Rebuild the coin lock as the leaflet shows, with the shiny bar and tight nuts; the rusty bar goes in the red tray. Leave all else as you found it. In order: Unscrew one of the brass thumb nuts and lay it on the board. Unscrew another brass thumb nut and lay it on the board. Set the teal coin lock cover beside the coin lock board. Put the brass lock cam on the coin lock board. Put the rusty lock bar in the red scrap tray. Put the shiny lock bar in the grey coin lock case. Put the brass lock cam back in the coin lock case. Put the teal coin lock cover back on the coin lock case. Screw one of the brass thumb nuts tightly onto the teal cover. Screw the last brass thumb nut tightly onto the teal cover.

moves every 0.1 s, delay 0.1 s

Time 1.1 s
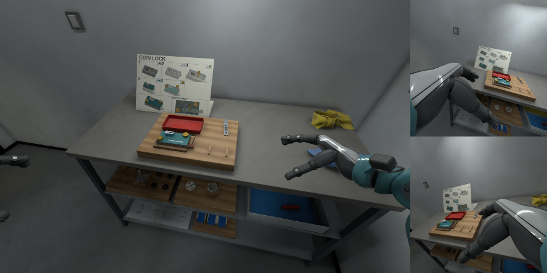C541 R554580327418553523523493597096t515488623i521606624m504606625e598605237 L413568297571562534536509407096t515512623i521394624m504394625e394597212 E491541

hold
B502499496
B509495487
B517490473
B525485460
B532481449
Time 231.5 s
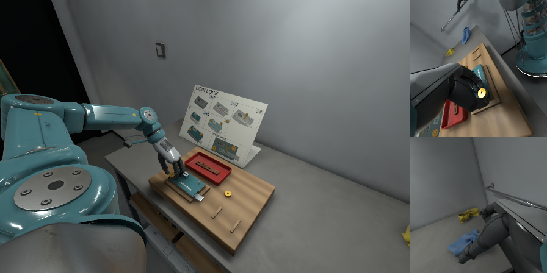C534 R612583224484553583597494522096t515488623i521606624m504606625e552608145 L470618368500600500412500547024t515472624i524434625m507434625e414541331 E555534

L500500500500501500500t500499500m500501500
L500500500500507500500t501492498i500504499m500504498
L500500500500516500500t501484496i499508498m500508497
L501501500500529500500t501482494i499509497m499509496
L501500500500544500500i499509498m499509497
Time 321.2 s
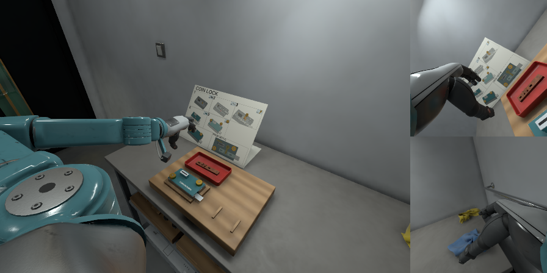C534 R612583224484553583597494522096t515488623i521606624m504606625e551608145 L481585384507584554438546437073t515497624i524409626m506410625e398545309 E555534

L498497503
hold
hold
hold
hold
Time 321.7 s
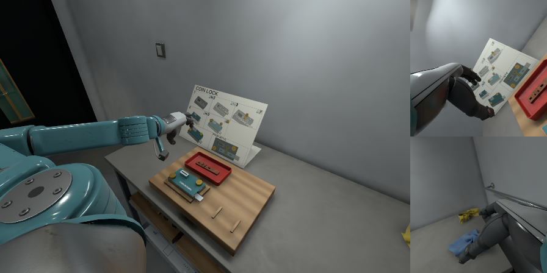C534 R612583224485553583597494522096t515488623i521606624m504606625e551608145 L480584385508582557438549438073t515497624i524409626m506410625e398547308 E555534

hold
hold
hold
hold
hold
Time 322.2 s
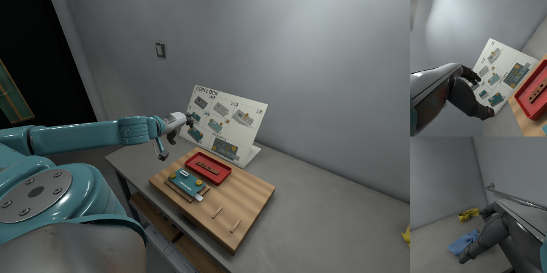C534 R612583224484553583597494522096t515488623i521606624m504606625e551608145 L480584385508582557438549438073t515497624i524409626m506410625e398547308 E555534

done
